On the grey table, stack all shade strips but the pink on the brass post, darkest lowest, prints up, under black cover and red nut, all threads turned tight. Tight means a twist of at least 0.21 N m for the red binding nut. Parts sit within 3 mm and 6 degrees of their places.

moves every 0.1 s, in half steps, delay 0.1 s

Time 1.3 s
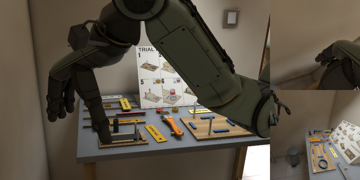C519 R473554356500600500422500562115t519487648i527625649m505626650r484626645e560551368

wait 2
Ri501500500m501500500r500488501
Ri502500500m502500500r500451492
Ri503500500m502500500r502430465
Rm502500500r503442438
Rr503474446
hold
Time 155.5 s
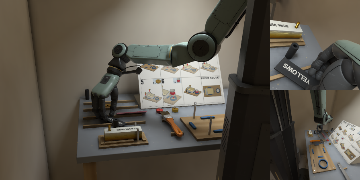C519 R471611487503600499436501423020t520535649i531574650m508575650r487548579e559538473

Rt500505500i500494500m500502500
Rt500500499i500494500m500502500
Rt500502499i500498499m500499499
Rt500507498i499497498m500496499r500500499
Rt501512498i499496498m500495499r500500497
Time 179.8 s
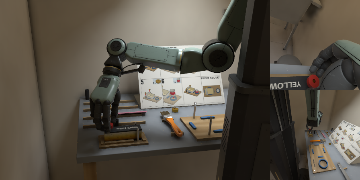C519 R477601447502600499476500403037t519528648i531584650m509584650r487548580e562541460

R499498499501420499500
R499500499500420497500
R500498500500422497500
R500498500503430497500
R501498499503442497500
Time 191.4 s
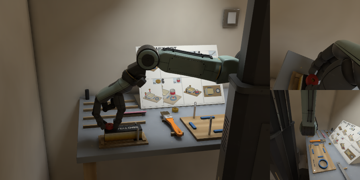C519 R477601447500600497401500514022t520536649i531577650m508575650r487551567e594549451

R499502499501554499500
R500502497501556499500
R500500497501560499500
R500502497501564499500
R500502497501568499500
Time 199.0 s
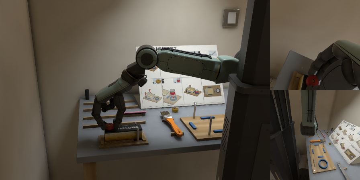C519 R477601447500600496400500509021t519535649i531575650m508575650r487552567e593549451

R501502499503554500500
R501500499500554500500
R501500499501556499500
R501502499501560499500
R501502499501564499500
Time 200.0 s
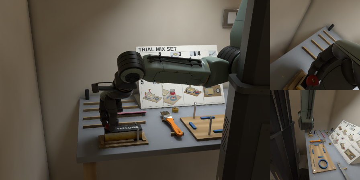C519 R477601447496600499467499594021t519535649i531575650m508575650r487552567e578546445

R499500499500526497500
R500500497500512497500
hold
hold
R500500500500498500500t502509498m500495499
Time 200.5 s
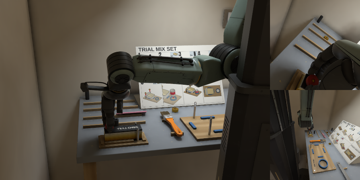C519 R477601447497600500483500599021t520535649i531575650m508575650r487552567e571544442

R500500500500496500500t501504499i499498499m500498499
R500500500500488500500t499500500i500501500m500500499
R501500499500478500500t500499500m500501500
R501500499500462500500m500501500
R501500501500448500500t500499500i500501500m500501500
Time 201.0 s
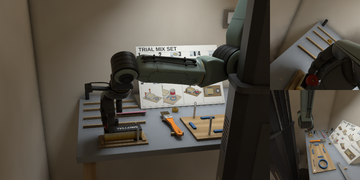C519 R477601446497600500470500595024t520533649i531577650m508576650r487552567e573545443

R501500501500438500500t500498500i500501500m500502500
R500500500499432501500t500494500i500506500m500507500r500499502
R500500500499432501500t499494500i499509499m500508500r500498506
R501500501499436501500t499497500i499506500r500497508
R500500503499440501500m500502500r500498508
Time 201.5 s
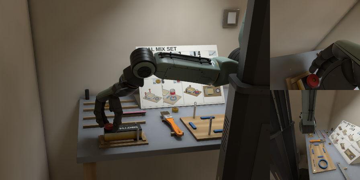C519 R477601446499600498421500561038t520527649i531584650m508584650r487550572e588548449

R500500503499442501500i500499500r500499506
R501500501499446501500m500499500
R499498501499448501500
R499500501499448501500r500500501
R501500501500448500500
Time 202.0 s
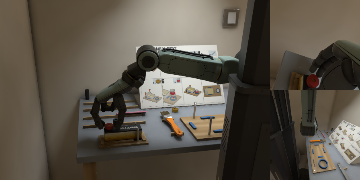C519 R477601447500600497400500507038t519527649i531584650m508584650r487548579e594549451

R501500501500446500500
R499500501500446500500
R499500501499444499500
R499500501499442499500
R499500501499438499500
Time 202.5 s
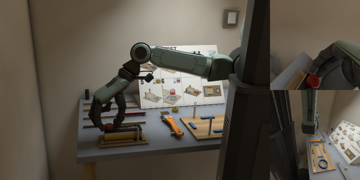C519 R477601447501600498411500455038t519527649i531584650m508584650r487548580e586548453

R500500500499434499500
R500500500499428499500
R499500501499424499500
R497500500499422499500
R499500501500420497500
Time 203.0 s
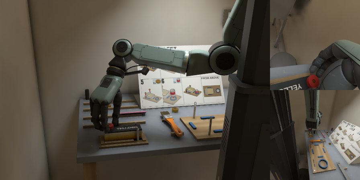C519 R477601447502600499460500408038t519527649i531584650m508584650r487548580e567543459

R500500500500420497500
R500498500501420499500
R500498500501420499500
R500498497500422497500
R501498499501430496500
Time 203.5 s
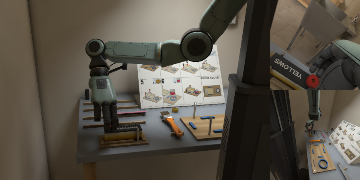C519 R477601447502600500527500404038t519527649i531584650m508584650r487548580e549535461

R500498500503440497500
R500498500501454499500
R501498499501470499500
R501500499501486499500
hold
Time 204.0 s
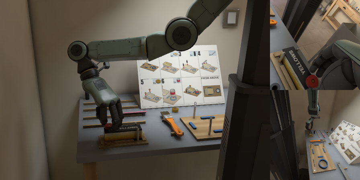C519 R477601447502600502566500425038t519527649i531584650m508584650r487548580e535525458

hold
R500498500500500500500
Rt500503500i500498500m500498500
Rt500506500i500495500m500495500
R501502501500502500500t500506500i500495500m500495500
R501502501500506500500t500506500i500495500m500495500
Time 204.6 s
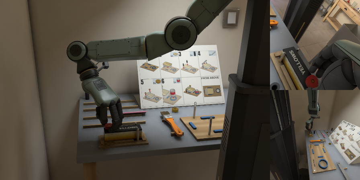C519 R477601447503600502566500425031t519531649i531581650m508581650r487548580e535525458

R500500500500508500500t500501500i500495500m500495500
R501500499500516500500t500499500i500495500m500495500
R501500499500524500500i500495500m500495500
R501500501500536500500t501504499i500499500m500499500
R500500503500548500500t501510498i500499499m500499499r500500498
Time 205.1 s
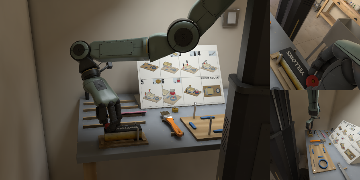C519 R477601447503600502553500415024t519531649i531574650m508575650r487548580e539529459

R501500501500560500500t502514497i499498499m500498498r500500496
R501502501501568501500i499496499m500496498
R503502500501572501500i499495499m499494498r500500496
R501500499499574501500r500500497
R503500500499574501500r500500497
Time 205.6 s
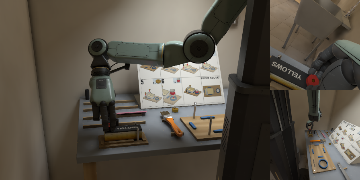C519 R477601447504600501502501400022t519535649i531576650m508576650r487548575e553537461

R501500501501572501500r500501497
R501502501501572501500
R501500499500572503500i499495498r500501497
R501500499501572501500
R501502499501572501500r500501497
